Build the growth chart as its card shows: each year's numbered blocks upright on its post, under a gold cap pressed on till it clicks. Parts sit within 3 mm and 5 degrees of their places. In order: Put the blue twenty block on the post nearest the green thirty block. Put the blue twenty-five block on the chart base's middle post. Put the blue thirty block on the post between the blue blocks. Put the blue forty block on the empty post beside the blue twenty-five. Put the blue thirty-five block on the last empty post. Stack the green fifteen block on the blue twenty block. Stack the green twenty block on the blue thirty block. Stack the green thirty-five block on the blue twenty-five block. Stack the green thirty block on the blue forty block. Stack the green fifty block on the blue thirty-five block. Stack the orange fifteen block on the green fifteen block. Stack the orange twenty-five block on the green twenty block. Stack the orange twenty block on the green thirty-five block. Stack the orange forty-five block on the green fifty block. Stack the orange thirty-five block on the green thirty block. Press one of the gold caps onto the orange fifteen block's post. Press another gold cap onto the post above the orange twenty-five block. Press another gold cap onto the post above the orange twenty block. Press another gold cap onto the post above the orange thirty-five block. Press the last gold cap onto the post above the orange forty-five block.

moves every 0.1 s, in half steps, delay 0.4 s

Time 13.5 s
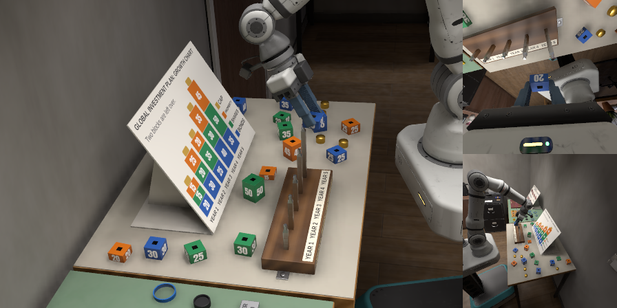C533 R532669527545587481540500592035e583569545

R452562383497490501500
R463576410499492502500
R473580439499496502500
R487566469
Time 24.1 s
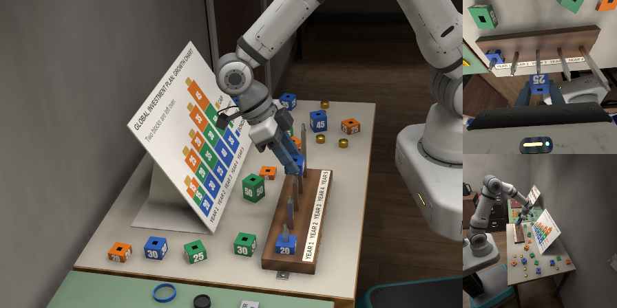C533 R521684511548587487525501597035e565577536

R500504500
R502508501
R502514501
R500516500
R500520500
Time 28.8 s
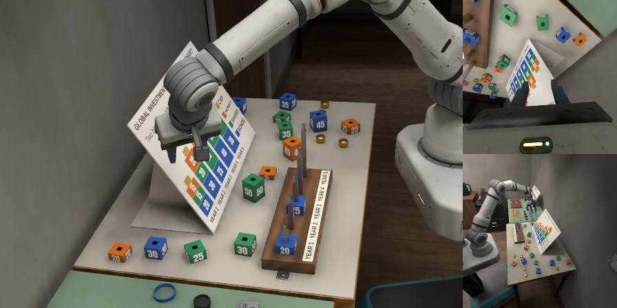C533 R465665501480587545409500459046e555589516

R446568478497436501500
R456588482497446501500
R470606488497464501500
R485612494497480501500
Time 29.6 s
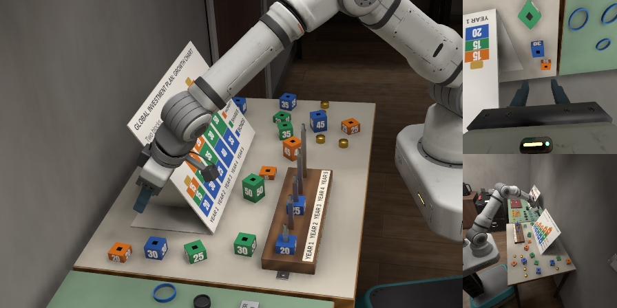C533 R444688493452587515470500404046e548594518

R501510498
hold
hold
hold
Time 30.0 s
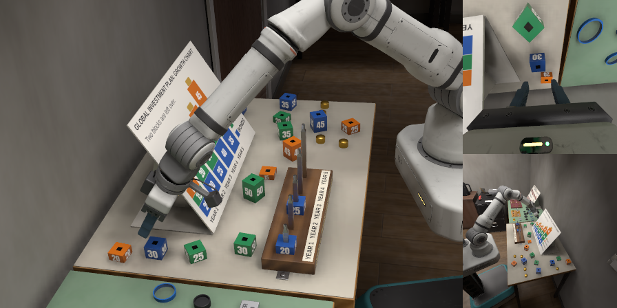C533 R443701493452587514472500404046e543600516

R502514501
R504530502500502500500
R506548502
R504554502
R504548502
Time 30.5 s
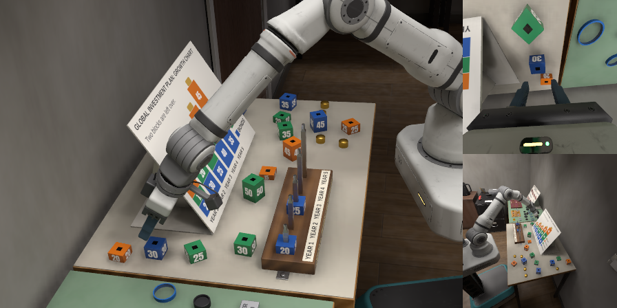C533 R443702493452587514472500404046e542601516

R502538501
R500522500
R500512500
R500506500
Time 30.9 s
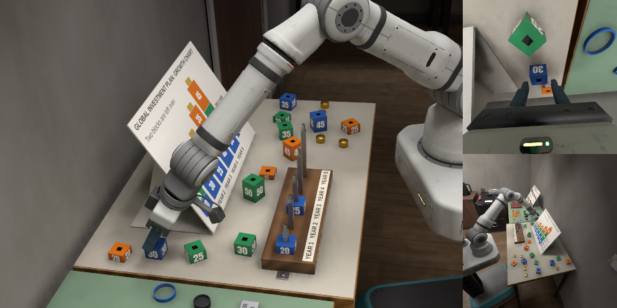C533 R444711493452587514471500404046e540604515

hold
hold
R500498500500500500460
R500498500500500500460
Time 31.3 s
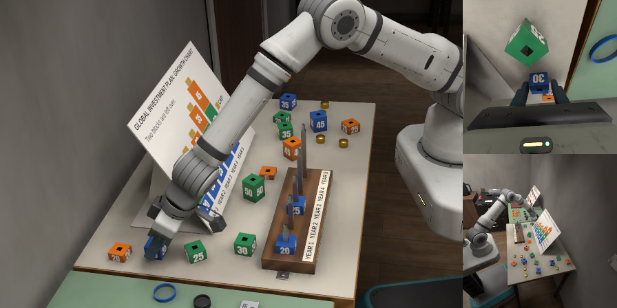C533 R444715493452587514471500404046e538607514

R500498500500500500460
R502500501500500500460
R502500501500500500464
hold
hold
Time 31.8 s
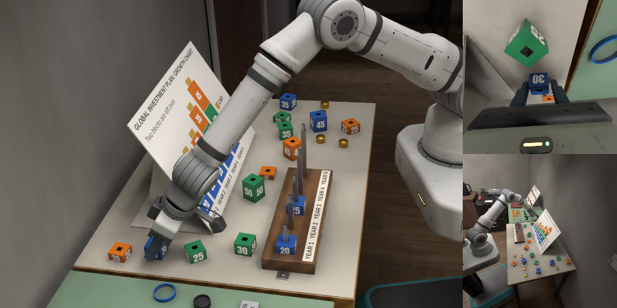C533 R444716493452587514471500404045e538607514

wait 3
R500480500
R500456500
R500420500
R500396500
R502386501500504500500
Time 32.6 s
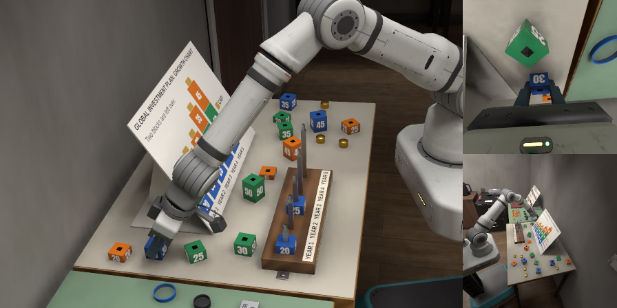C533 R444716493452587514471500404036e538607514

R506392502500508500500
R518406503500524500500
R532420506500540500500
R546436510500556500500
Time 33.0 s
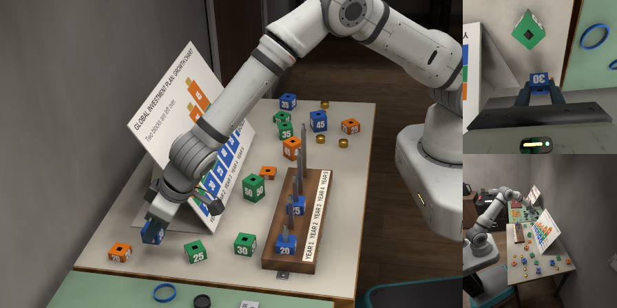C533 R444702493452587514471500404036e543600516

R551448512500564500500
R556460512501570498500
R558468511501574498500
R561474510503574499500
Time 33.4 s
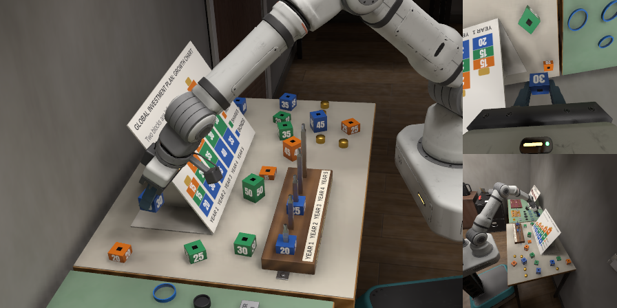C533 R448683494455587521457499410036e550593517

R563478510503574499500
R563482509500574500500
R564486507500576500500
R565490505501576498500
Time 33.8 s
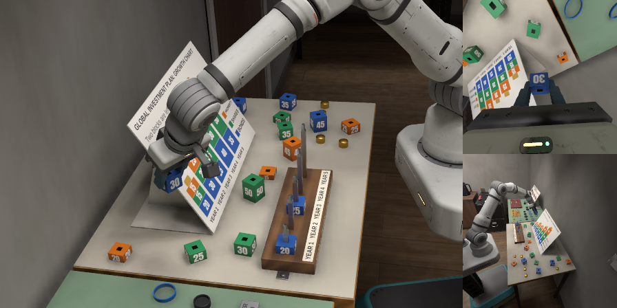C533 R459674496469587538422499438036e553591515

R565492505501576498500
R565496505501576498500
R563496504500576500500
R562498501500576500500
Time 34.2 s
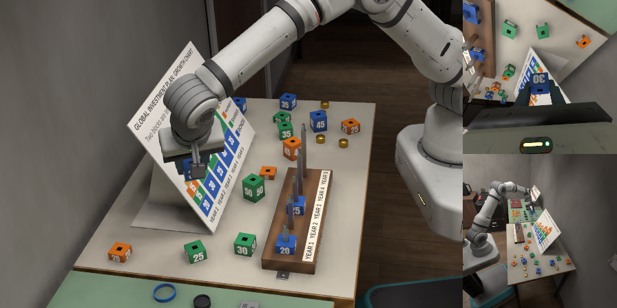C533 R471670497491587548401499484036e553592513

R563500500500576500500
R563504500499574497500
R563506500499574497500
R562508497500576500500
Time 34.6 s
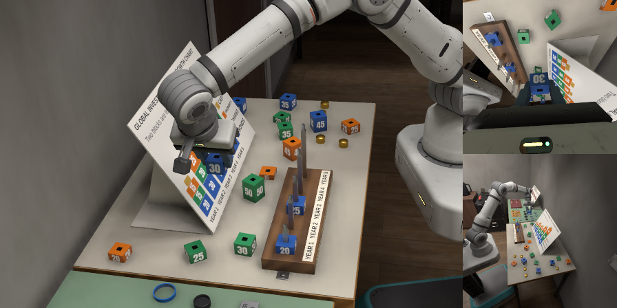C533 R484669498517587546406500534036e552592514

R560510496500576500500
R558514495500574500500
R555520497499574497500
R555526497498572499500
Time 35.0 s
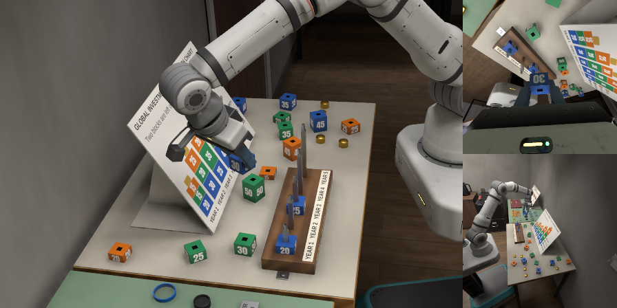C533 R496669498538587532435501576036e553590518

R552532495498568499500
R543540496500556500500
R529546497500544500500
R515542500500524500500
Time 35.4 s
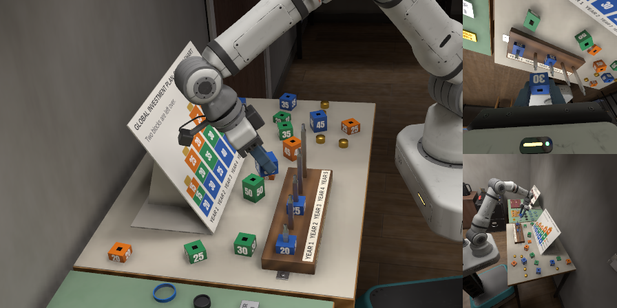C533 R508672497549587509481500598036e557584524

R508532501500510500500
R502520501
R500512500
hold
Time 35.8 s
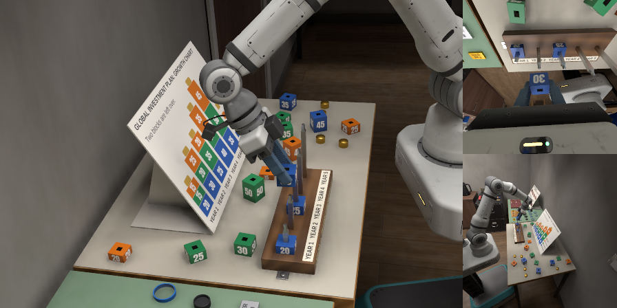C533 R516680496549587489521501598036e562580529

hold
hold
R500502500
R500506500
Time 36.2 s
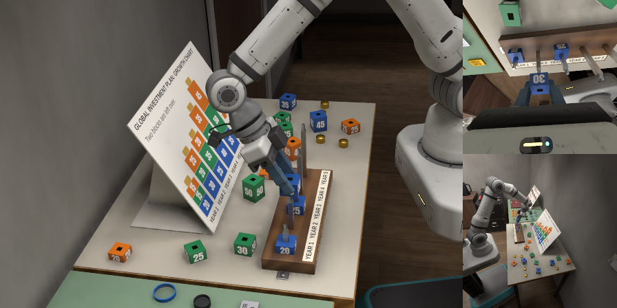C533 R517685496548587486526501597036e560581529

R500510500
R500512500
R500512500
R500512500
R500512500
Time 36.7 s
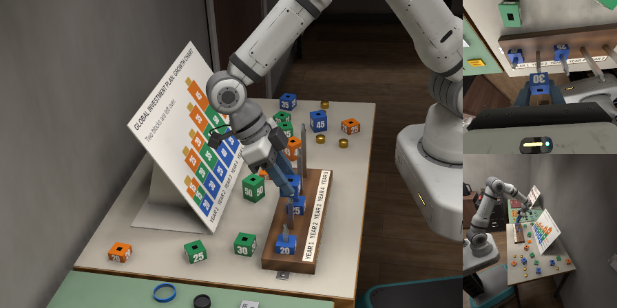C533 R517686496548587487525501597036e560581529

R500512500
R500512500
R500508500
R500504500
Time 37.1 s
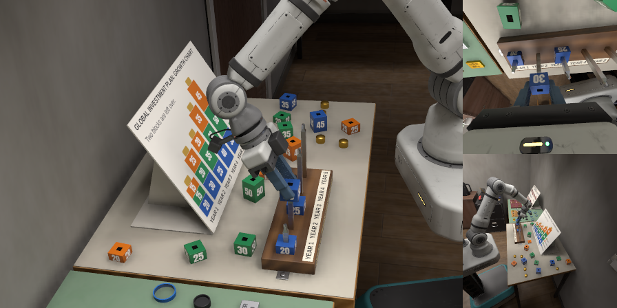C533 R517688496548587487525501597036e559582528

hold
hold
R500502500
R500520500
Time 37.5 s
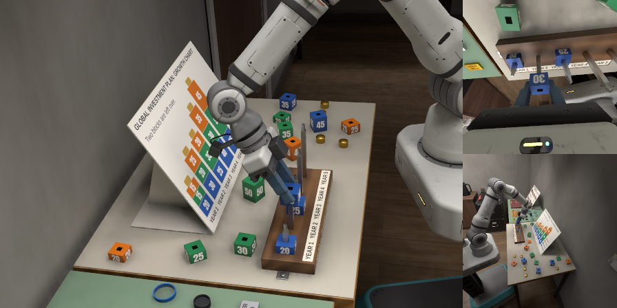C533 R517690496548587487525501597036e558583528

R500542500
R500562500
R500568500
R502558501
R502542501
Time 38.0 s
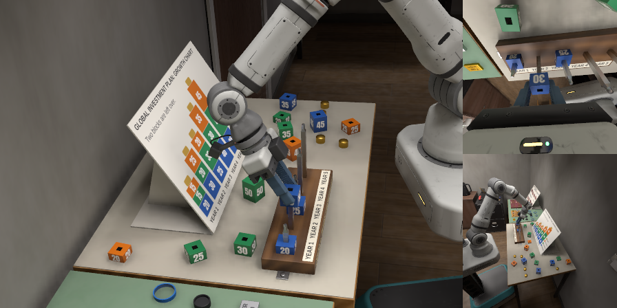C533 R517692496548587487525501597036e557583528

R502526501
R500516500500500500514
R500506500500500500511
hold
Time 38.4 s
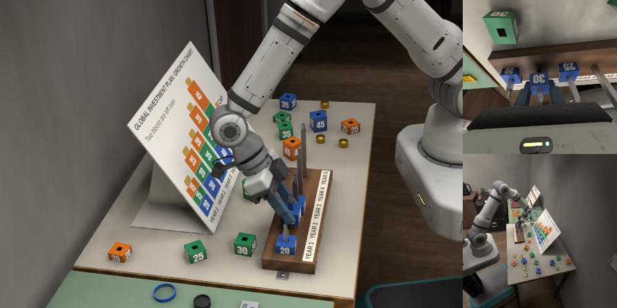C533 R517704496548587487525501597036e551589525

hold
hold
hold
R500480500
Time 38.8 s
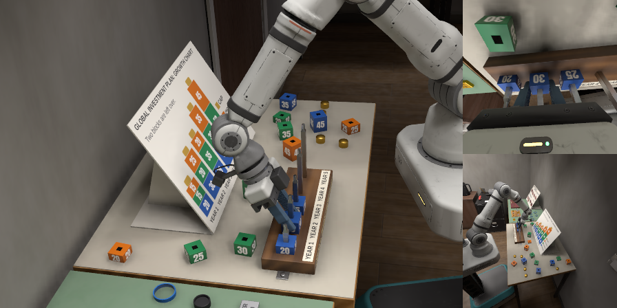C533 R517708496548587487526501597040e549591525

R500456500
R500422500
R502400501
R501390503
R498396510
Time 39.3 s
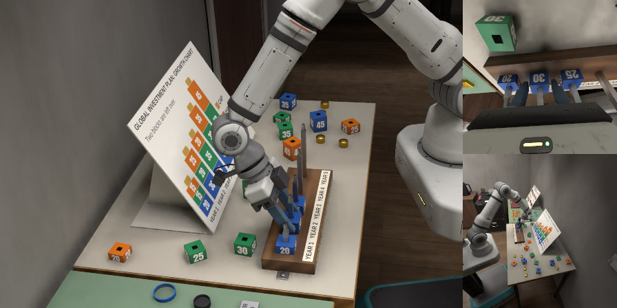C533 R517707496548587487526501597047e550590525

R493412534
R489426565
R483436595501502498500
R480440613
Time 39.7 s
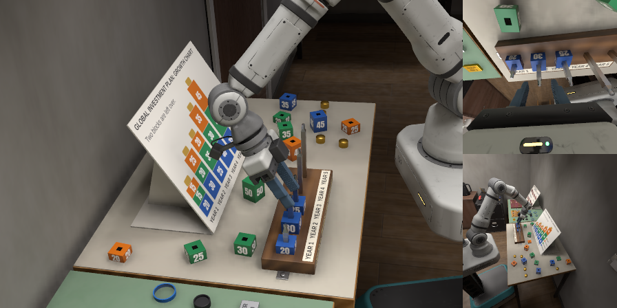C533 R517689496548587486526501597047e559582528

R478446623501502498500
R479452627500502500500
R476458628500502500500
R476462628500502500500
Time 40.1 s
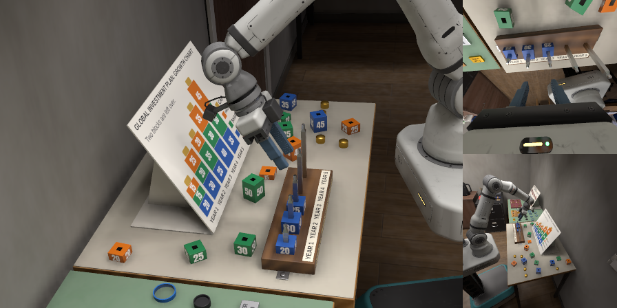C533 R515673508548587486526501597047e565577535

R475466630501502498500
R476470633501502498500
R476476635503502499500
R476478635502502501500
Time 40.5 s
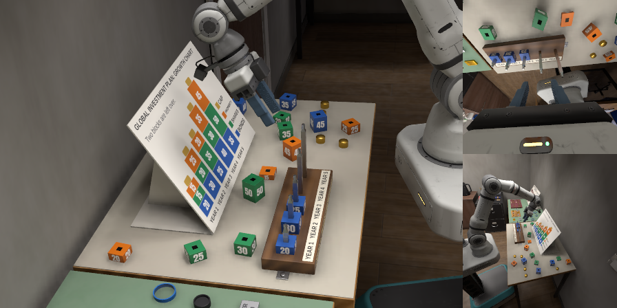C533 R511663532547587485528501596047e567575545

R476484635502502501500
R476488635500502500500
R475496637501502498500
R475502637503502499500
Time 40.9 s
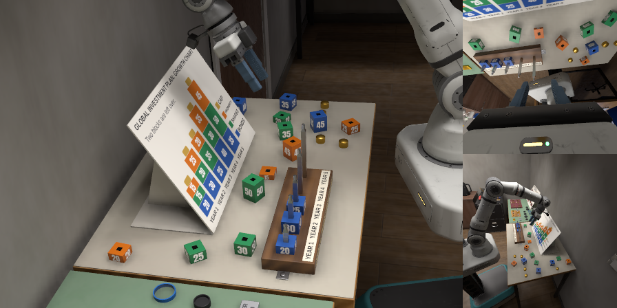C533 R506657558547587484530501595047e565577555

R475510637502502501500
R475520635502502501500
R474534632500502500500
R477548627501502498500
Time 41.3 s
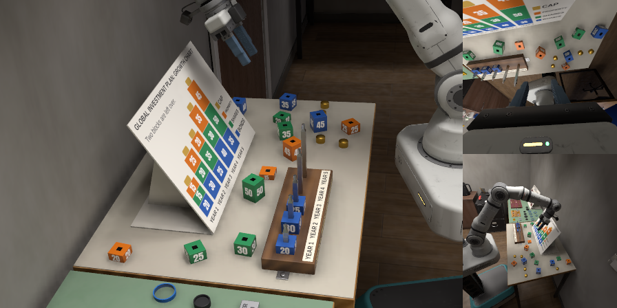C533 R501654585547587483532501595047e559582566

R479568617500502500500
R481586605502502501500
R485608580
R488624556
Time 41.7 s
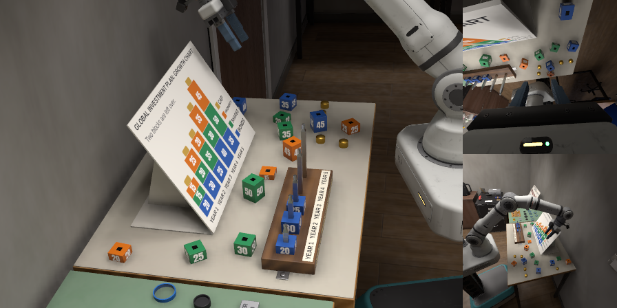C533 R496656612547587483533501594047e550594580

R492628529
R497620514
R498594504
R500566500
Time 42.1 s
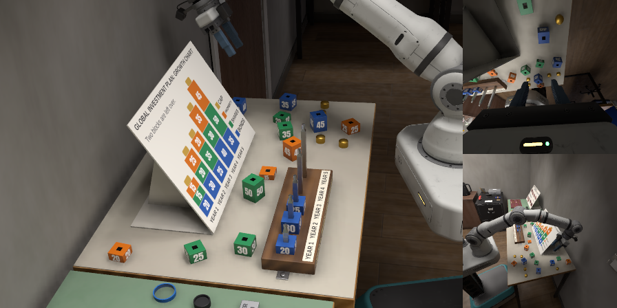C533 R492672632547587482535501594047e542611593

R500538500
R500522500
R498510499
hold
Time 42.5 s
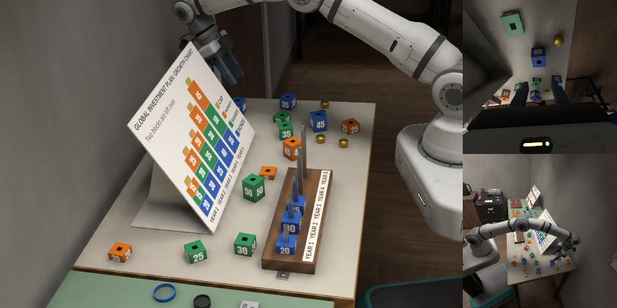C533 R491695637547587482535501594047e538621598

hold
hold
R502520501
R502542501
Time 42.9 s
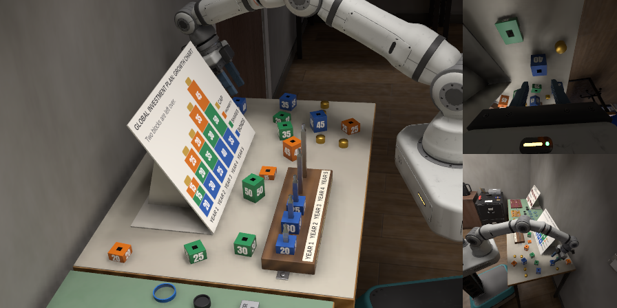C533 R491701637547587482535500594047e538623598

R502556501
R500552500
R501540498
R500524500
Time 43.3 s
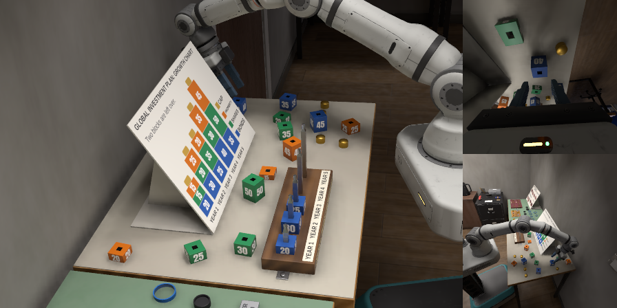C533 R491703637546587482535500594047e537623598

R500510500
hold
hold
R500498500500500500460
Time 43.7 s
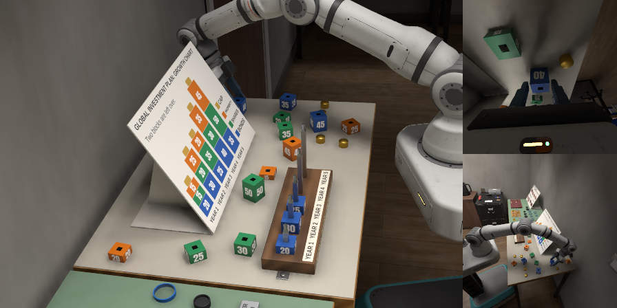C533 R491713637547587482535500594047e536628599

R500498500500500500460
R500498500500500500460
R500500500500500500460
R500500500500500500464
hold
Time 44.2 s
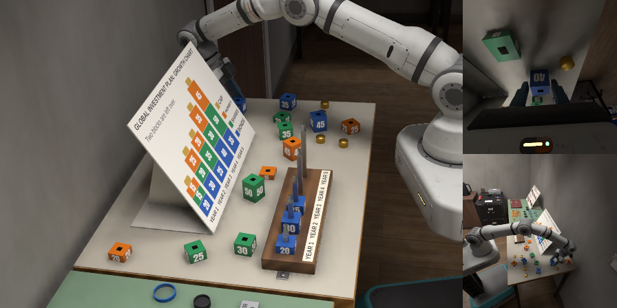C533 R491713637546587482535500594047e536629599

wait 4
R500480500
R500456500
R500418500
R501392498
R502372496
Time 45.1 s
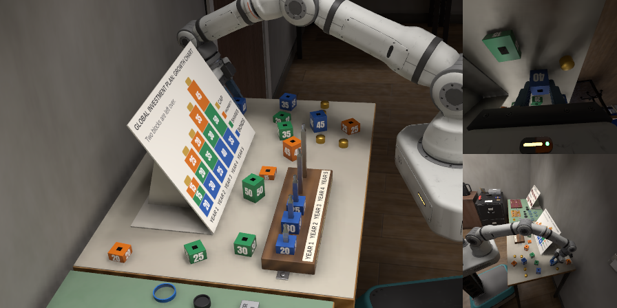C533 R491713637547587482535500594036e536629599

R505366489
R509366473
R514372454498498499500
R522384429
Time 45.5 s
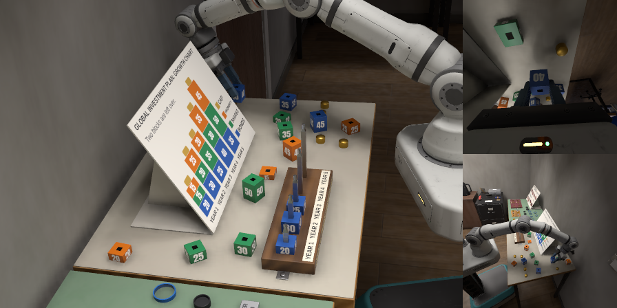C533 R491700636546587482535500594036e538622598

R527400412500496500500
R530418394
R534434384501498498500
R537450377499498497500
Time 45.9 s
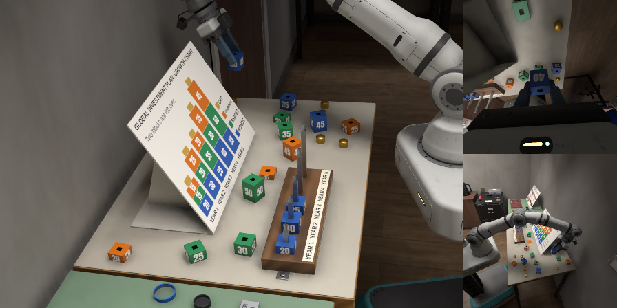C533 R493673631546587483534501594036e543609592

R539464371498496499500
R539478367
R539488367500498500500
R539498367500498500500
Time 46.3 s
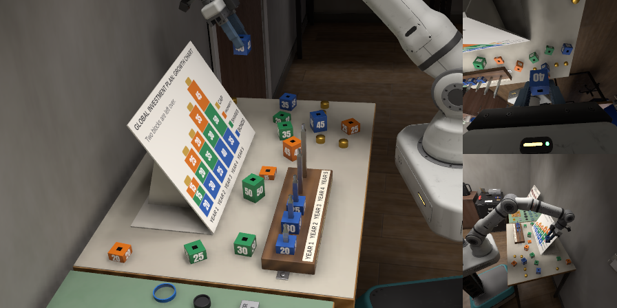C533 R499656612546587484532500595036e553591579

R540506365498496499500
R540514365498496499500
R538522369
R537530371498498499500
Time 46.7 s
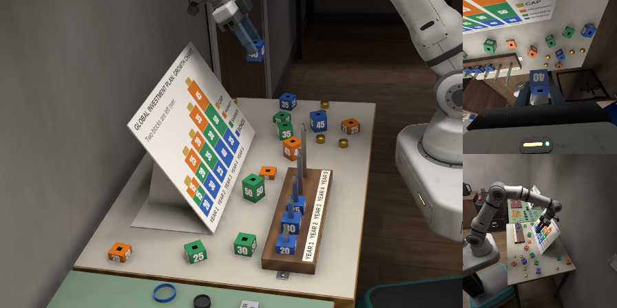C533 R507651586547587485530500595036e564579565

R537538371498496499500
R536550374
R533560382500498500500
R527566407
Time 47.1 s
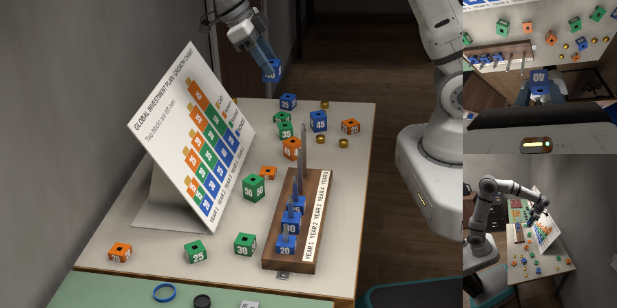C533 R515653560548587487528500596036e573573554

R519566432
R511556463497500501500
R504540484
R501522498
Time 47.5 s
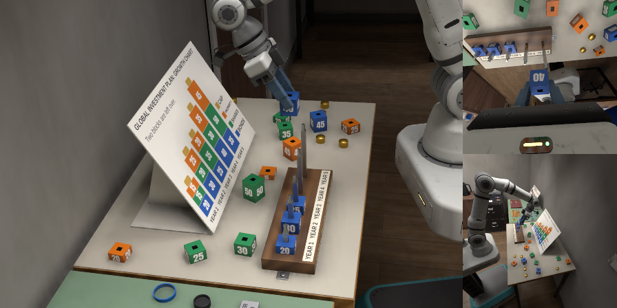C533 R522663535549587488525500597036e576571546

R500512500
hold
R500502500
hold
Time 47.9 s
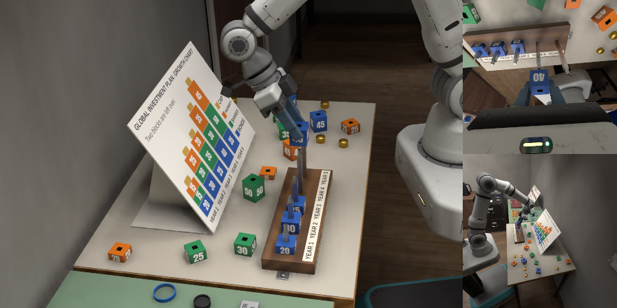C533 R525674526548587487525500597036e573572542

hold
R499504502
R499510502
R499516502
R500520500
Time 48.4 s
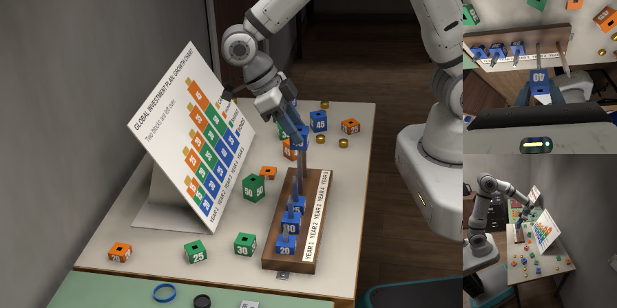C533 R525675526548587487525501597036e573573542

R500526500
R500536500
R500556500
R502572501
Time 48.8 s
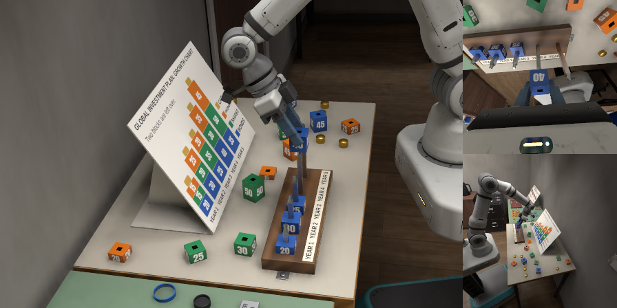C533 R525677526548587487525501597036e571573542

R500582500
R500584500
R500572500
R500554500
